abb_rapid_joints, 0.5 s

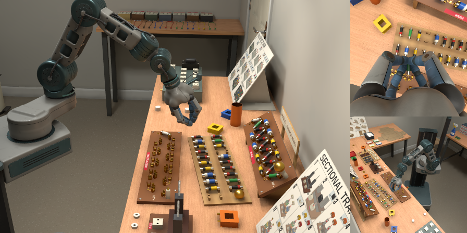R joints -14 75 23 108 -10 24 113, 505 -349 122, 34 -27 -90, -93 -26 -27, 7, tips 0 -10 153, 8 0 152, 0 17 156, -17 0 156. Torso joints 582. Base. Camera -587 -1161 794, 70 57 -44, 64 -77 1
MoveAbsJ [-14.2,74.5,23.4,108.1,-10.0,24.0,113.0], vmax, fine, tool0;
g_MoveTo 7.2;
Set_thumb [0.0,-9.5,152.6];
Set_index [8.2,0.0,152.0];
Set_middle [0.0,16.7,155.8];
Set_ring [-17.0,0.0,156.1];
Set_torso [581.7];
Set_base [0.0,0.0,0.0];

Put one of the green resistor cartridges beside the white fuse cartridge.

MoveAbsJ [-20.0,86.3,23.6,129.1,-19.8,4.4,97.9], vmax, fine, tool0;
g_MoveTo 0.0;
Set_thumb [0.0,3.9,144.2];
Set_index [-14.0,0.0,135.9];
Set_middle [0.0,-15.1,134.2];
Set_ring [14.5,0.0,135.0];
Set_base [-0.1,0.0,0.0];
